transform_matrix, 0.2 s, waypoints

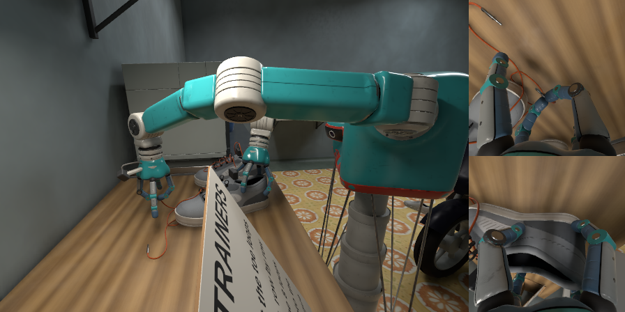R 369 195 58, 8 39 -92, -99 14 -3, 84, tips 0 -51 123, 55 0 123, 0 46 123, -58 0 123. L 606 332 55, 0 1 -100, 85 53 0, 0, tips 0 6 111, 77 0 122, 0 -7 111, -85 0 118. Base. Camera 207 803 364, 31 -90 -30, -95 -32 -3
right matrix: -0.118 -0.990 0.082 0.369 -0.911 0.141 0.388 0.195 -0.396 -0.029 -0.918 0.058; gripper: 0.084; thumb: 0.000 -0.051 0.123; index: 0.055 0.000 0.123; middle: 0.000 0.046 0.123; ring: -0.058 0.000 0.123
left matrix: -0.532 0.847 -0.005 0.606 0.847 0.532 0.012 0.332 0.013 0.002 -1.000 0.055; gripper: 0.000; thumb: 0.000 0.006 0.111; index: 0.077 0.000 0.122; middle: 0.000 -0.007 0.111; ring: -0.085 0.000 0.118
base: 0.000 0.000 0.000

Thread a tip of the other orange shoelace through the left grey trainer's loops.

right matrix: -0.123 -0.989 0.077 0.370 -0.908 0.143 0.395 0.195 -0.402 -0.022 -0.916 0.055; gripper: 0.069; thumb: 0.001 -0.017 0.116; index: 0.007 -0.002 0.110; middle: 0.012 0.003 0.108; ring: -0.023 -0.003 0.120
left matrix: -0.532 0.847 -0.005 0.606 0.847 0.532 0.012 0.333 0.013 0.002 -1.000 0.028; thumb: 0.000 -0.001 0.106; middle: 0.000 0.007 0.100; ring: -0.086 0.000 0.117
